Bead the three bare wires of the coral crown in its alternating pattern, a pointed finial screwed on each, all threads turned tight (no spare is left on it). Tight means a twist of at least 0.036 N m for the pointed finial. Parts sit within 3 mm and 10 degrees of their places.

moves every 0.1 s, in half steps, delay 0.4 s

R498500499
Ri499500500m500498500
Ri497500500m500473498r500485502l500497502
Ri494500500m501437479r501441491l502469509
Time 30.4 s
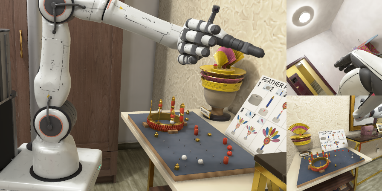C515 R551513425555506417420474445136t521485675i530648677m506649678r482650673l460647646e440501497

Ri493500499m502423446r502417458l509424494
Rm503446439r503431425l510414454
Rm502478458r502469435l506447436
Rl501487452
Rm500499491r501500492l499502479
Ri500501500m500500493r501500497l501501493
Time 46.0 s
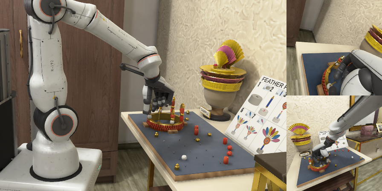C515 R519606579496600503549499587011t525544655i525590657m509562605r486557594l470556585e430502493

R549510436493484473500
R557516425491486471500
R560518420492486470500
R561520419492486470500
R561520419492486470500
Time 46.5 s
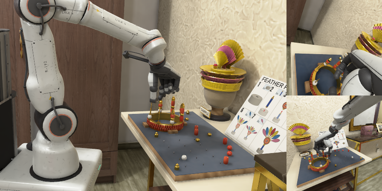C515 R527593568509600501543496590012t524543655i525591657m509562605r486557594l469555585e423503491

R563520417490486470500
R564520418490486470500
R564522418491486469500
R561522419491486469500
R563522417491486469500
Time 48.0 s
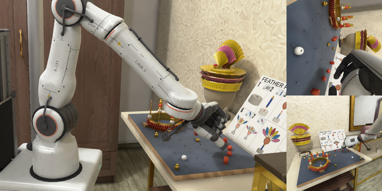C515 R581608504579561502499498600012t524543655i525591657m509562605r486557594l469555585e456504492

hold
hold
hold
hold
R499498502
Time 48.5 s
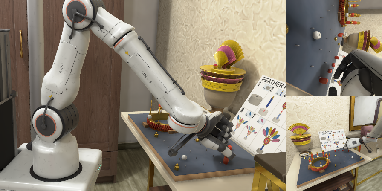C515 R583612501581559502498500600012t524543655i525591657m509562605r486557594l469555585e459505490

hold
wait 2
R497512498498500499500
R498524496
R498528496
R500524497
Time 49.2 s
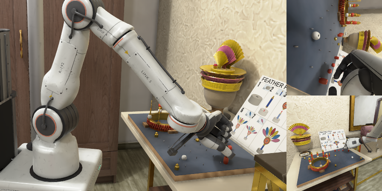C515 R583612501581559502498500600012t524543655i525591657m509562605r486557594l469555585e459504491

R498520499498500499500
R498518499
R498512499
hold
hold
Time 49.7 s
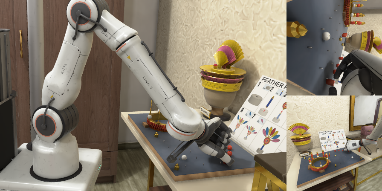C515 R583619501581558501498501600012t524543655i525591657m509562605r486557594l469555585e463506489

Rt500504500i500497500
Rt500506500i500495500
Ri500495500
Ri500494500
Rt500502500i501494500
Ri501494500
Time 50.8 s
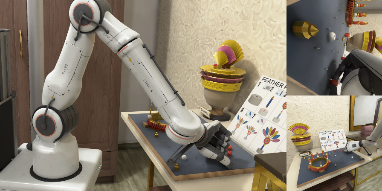C515 R583620501581558501498501600003t524548655i526583658m509562605r486557594l469555585e465506489

Rm500500495r500500496
Ri500495498r500501496l501501497
R497496500t501507498m500500496r500501496l500501497
R500488500m500500496r500501496l500501497
R499476502
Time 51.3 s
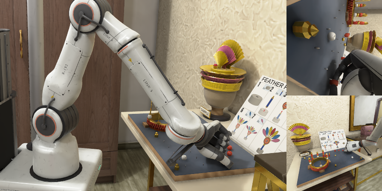C515 R583620501581558501498501600001t525549654i526582656m509561598r486557588l470557579e465506489

R498458503i501495498m500501497r500501497l500501497
R491446509500498500500
R478450526500492500500m500502498r499502498l500501498
R465464549500486500500
R451474568500482500500
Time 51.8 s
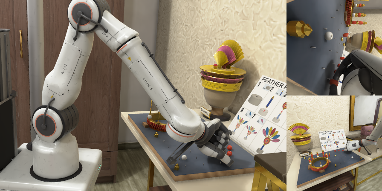C515 R583617501581558501498501600001t524549655i526582656m509561592r486558583l469558575e461505490

R444478578502478501500m500501499r500502499
R440478583502476501500
R441478581502476501500
R441478581502476501500
R441478581502476501500
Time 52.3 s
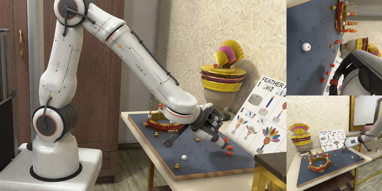C515 R576607511581558508489501599002t524549655i526582656m509563590r485560580l469560573e451503494

R441478581502476501500
R443476582503476500500
R443476582503476500500
R441478581502476501500
R443478579502476501500
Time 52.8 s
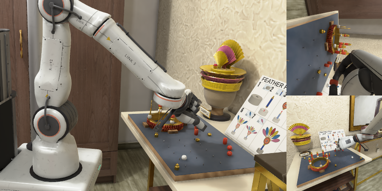C515 R559601537577559526467501594002t524549655i526582656m509564589r486561580l469560572e437501497

R444478581502476501500
R444478581502476501500
R443476582503476500500
R445476583504476501500
R445476583503474502500
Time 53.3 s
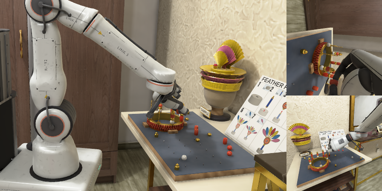C515 R545595558571559540450502587002t524549655i526582656m509564589r486561580l469560572e430502497

R445478579502476501500
R449482574502478501500
R459498559503482500500
R475518538504488501500
R487528518503492502500
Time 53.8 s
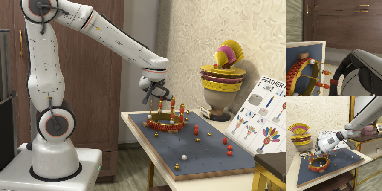C515 R528589583560559554432501573002t524549655i526582656m509564589r486561580l469560572e427502494

R496530505
R501518498
hold
hold
hold
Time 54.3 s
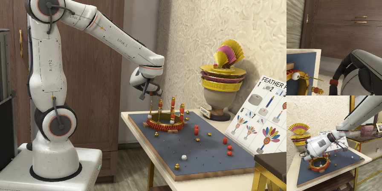C515 R520592595553559561424501565002t524549655i526582656m509564589r486561580l469560572e432502495

hold
hold
R501498496
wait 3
R503506500502500501500
R504512501503502502500
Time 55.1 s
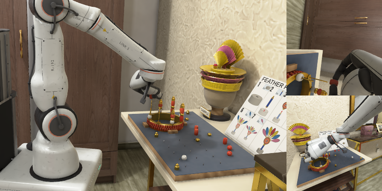C515 R520593595552559562424500565002t524549655i526582656m509564589r486561580l469560572e433501496

R503516500
R498518499
R498526499
R501534498
R500542497
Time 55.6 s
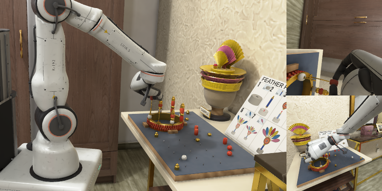C515 R521595595552559562424499565002t524549655i526582656m509564589r486561580l469560572e435501496

R500546497t502507497i501496499
R498540499
R498530499t501505498i500496499
R498516499t500501499i500498499
Rt500499500i500500499
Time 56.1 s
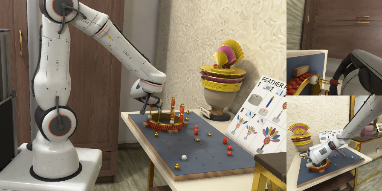C515 R521606595552559562424498565002t525549655i526582657m509564589r486561580l469560572e441501500

R500498497t499499500i500501499
Rt500498500i500502500
Rt500498500i500502500
Rt500496500i500504500
Rt500498500m500499504r500499502l500499502
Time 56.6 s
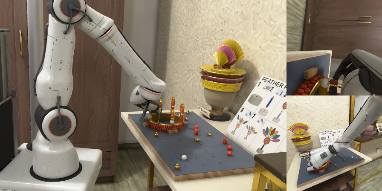C515 R521610595552558562424499565004t525548655i526583657m509564589r486561580l469560572e444502501

Ri499503500m500498509r500500505l501497507
Rt500501500m500497511r500498505l500498505
Rm500499510r500495506l501497505
Rm500500507r500496506l501498504
Rm500500503r500498505l502498504
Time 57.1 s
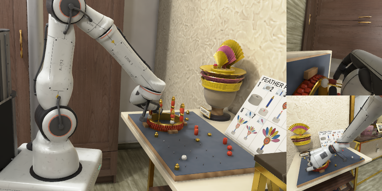C515 R521610595552559562424499565009t524544655i525588657m509563594r486561582l469558575e444502501

Rm499501502l501500502
Rr500500503l501500502
R498496499
R498486499m500500501r500501502l500500502
R500470497t500497500i500502500l500501501
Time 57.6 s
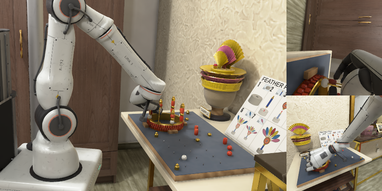C515 R521610595552559562424499565008t524545655i525589657m509561604r486556591l470555582e444502501

R500444497r500501501
R502426497t500498500
R519418487500496500500
R541420471500492500500
R567446455500486500500
R584476445500482500500
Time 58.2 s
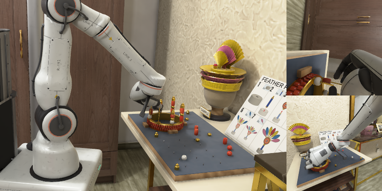C515 R521604595552559562424499565011t524543655i525590657m509562605r486557593l470556584e440501499

R593494439500482500500
R593496436498482499500
R593496436500482497500
R593496436500482497500
R591506440500482497500
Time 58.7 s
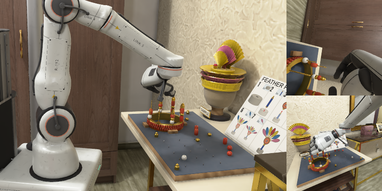C515 R535587585545559567417499556012t524543655i525591657m509562605r486557593l470556584e449502501

R585520443500482497500
R562554459498488499500
R535584476
R514594491
R504582495
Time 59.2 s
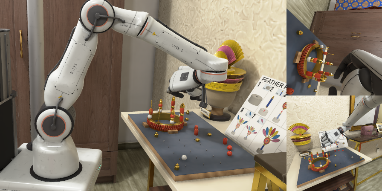C515 R557586570534559574409500542012t524543655i525591657m509562605r486557593l470556584e471508501

R500562497
R497540498
R497516498
hold
hold
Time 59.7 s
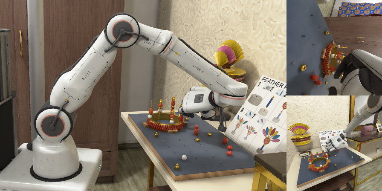C515 R566606564529559575407500536012t524543655i525591657m509562605r486557593l470556584e487517501

hold
hold
hold
R497498500
hold
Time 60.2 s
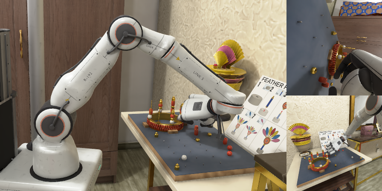C515 R566611564530559575407501537012t524543655i525591657m509562605r486557593l470556584e489518501

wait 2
R497512498
R497524498503500500500
R498530499
R498526499
R498522499
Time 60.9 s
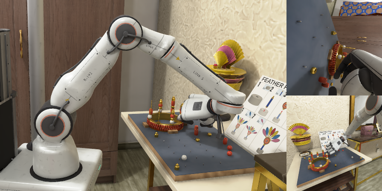C515 R566612564530559575407501537012t524543655i525591657m509562605r486557593l470556584e489518501

R498518499
R498510499
hold
hold
Rt500504500i500497500
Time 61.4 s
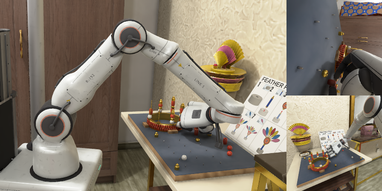C515 R566620564530558576407500537012t524543655i525591657m509562605r486557593l470556584e493521501

Rt500506500i500495500
Ri500495500
Ri501494500
Rt500502500i501494500
Ri501494500
Rt500499499i500498498
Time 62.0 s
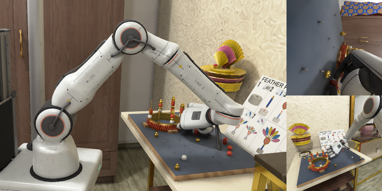C515 R566620564530558576407500537008t524546655i525589657m509561605r486557593l470556584e493521501

Rt500501498i500497497m500500498r500500498l500500498
Rt501504497i501496496m500500495r500500496l501500496
Rt501505498i501496498r500500496l501501496
Rt501506499i501495499m500500495r500500496l501501496
Rm500500496r500500496l501501496
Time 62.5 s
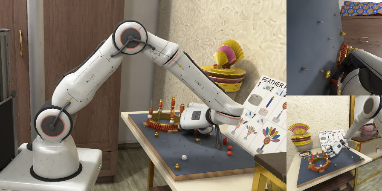C515 R566620564530558576407501537003t524548655i526583658m509561605r486557593l470556584e493521501

Rm500500496r500501496
Rt500505498i500494497m500500496r500501496l500501497
Rm500500496r499501496l500501497
R498496499i501494497m500500496r499501496l500501497
R498488499m500501496r499501497l500501497
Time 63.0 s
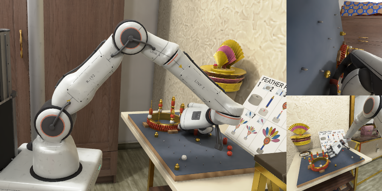C515 R566620564530558576407501537001t525549654i526583657m509562597r486557587l470557578e493521501

R498478499
R498462499m500502498r500502498
R498446499
R497426498
R493412500
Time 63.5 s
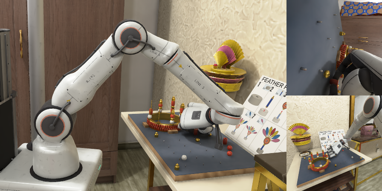C515 R566619564530558576407501537001t525550654i525582657m509562591r486559581l469559573e492520501

R473410503500502500500
R450422508
R425452512502504501500
R409480513502506501500
R398496515500508500500
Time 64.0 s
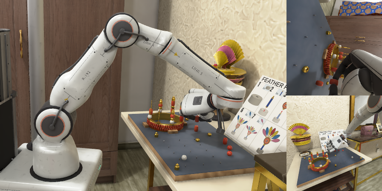C515 R565603564531558575407501537002t525550654i525582657m509564590r486560580l469559573e485516501

R398500515500506500500
R408502515502504501500
R425502512502504501500
R445502507
R463500503
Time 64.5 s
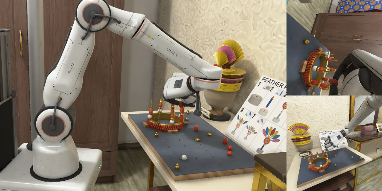C515 R546592568535559573410501543002t524550654i525582657m509564590r486560580l469559573e462505500

R482500502500500503500
hold
hold
hold
hold
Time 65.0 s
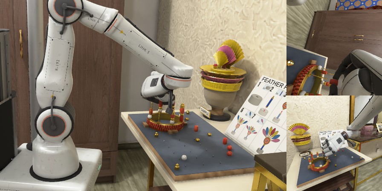C515 R528593571538558572411501546002t524550654i525582657m509564590r486560580l469559573e444502499

R503504500500500503500
R504512501498498506500
R503518500
R500518500
R498526499
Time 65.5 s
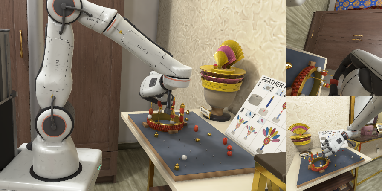C515 R527593571538558572411500546002t524550654i525582657m509564590r486560580l469559573e444502499

R500534497500502500500
R500542497
R498548499
R498544499
R498532499500500500500t501503499i501495498
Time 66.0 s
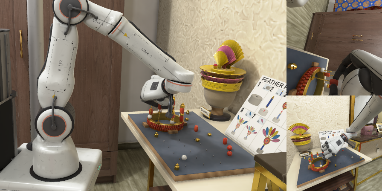C515 R528598571535560572411498546002t524550654i525582657m509564590r486560580l469559573e449502499

R500516497t500501500i500498499
Rt500499500i500501500
Rt500499500
R498498499t500498500i500502500
Rt500498500i500502500
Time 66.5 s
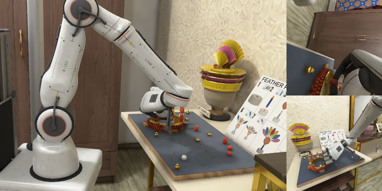C515 R528610571536560572411498546002t525549654i526582657m509564590r486560580l469559573e457504501

Rt500497500i500503500
Rt500498500i500503500m500499503r500499502l500499502
Rm500499508r500499505l500499504
Rm500498510r500499505l500498504
Rm500499510r500498509l501498508
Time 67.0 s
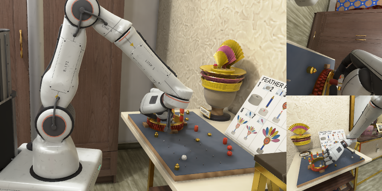C515 R528610571536560572411498546006t525547654i525586657m509564590r486560580l469559573e457504501

Rm500500507
Rm500500503r500499507l500500504
Rm500500504l500500502
Rl501500502
R500496500m499501504
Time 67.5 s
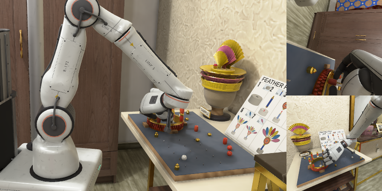C515 R528610571536560571411498546008t524545654i525588657m509562600r486558586l469556578e457504501

R500486500
R499470502t500498500i499502499
R500444500m500500502
R503426500t500498501m500500502
R511424491500502500500m501500500
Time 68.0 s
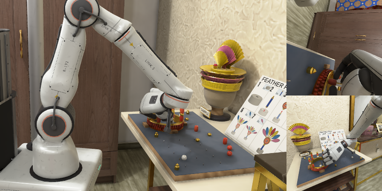C515 R528609571536560572411498546009t524545654i525588657m508562605r486557593l470556584e456503500

R519438484500504503500m500500499
R521460485497514510500m500500498
R515484489495526516500
R514494491496532519500
R517498487496532519500
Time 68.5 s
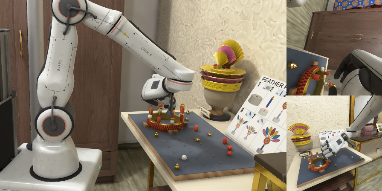C515 R529594570537560571412498547012t524543655i525590656m509562607r486557593l470556584e448502499

R521502485496532519500
R525504483494532518500
R525506483494532518500
R526506482494532518500
R527506480494532518500
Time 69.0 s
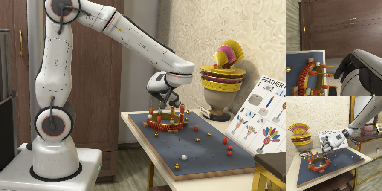C515 R535591566542569558428487568012t524543655i525590656m509562605r486557593l470556584e443502498

R528504481494532518500
R527506483494532518500
R527506483494532518500
R527506483494530518500
R530506482493530517500
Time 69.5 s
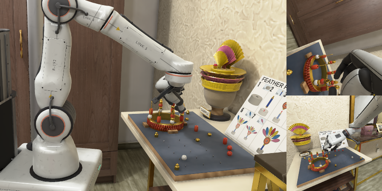C515 R543594560543581540457479588012t524543655i525590656m509562605r486557593l470556584e441501498

R530506482493532517500
R528506481494532518500
R528506481494532518500
R530506482493532517500
R530506482493532517500
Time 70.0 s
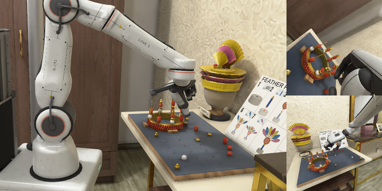C515 R551597555536590523489479597012t524543655i525590656m509562605r486557593l470556584e443502498

R530506482494532518500
R530506482495530516500
R530506482494530515500
R527508483493532517500
R526508484493530517500
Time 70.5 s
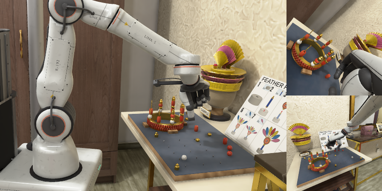C515 R558599550525596511519485597012t524543655i525590656m509562605r486557593l470556584e446502498

R523510485494528515500
R519516487495524514500
R514538491497514508500
R509558491
R502556494
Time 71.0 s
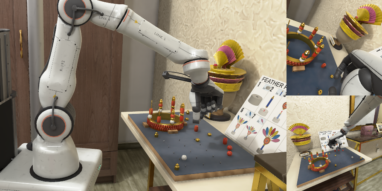C515 R565602545509600501548495588012t524543655i525590656m509562605r486557593l470556584e452503499

R500536497
R498516499
hold
hold
R492506501
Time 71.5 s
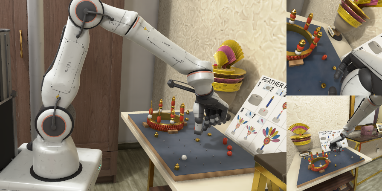C515 R568614542503600498555500583012t524543655i525590656m509562605r486557593l470556584e459504501

R486516505
R484522505497500500500
R485522507
R489520505
R494518501
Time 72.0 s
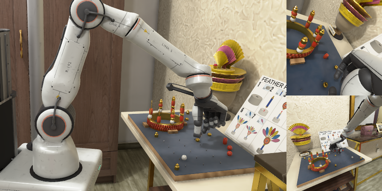C515 R567616543504600498555499583012t524543655i525590656m509562605r486557593l470556584e460504501

hold
R498502499
hold
Rt500505499i501495500
hold
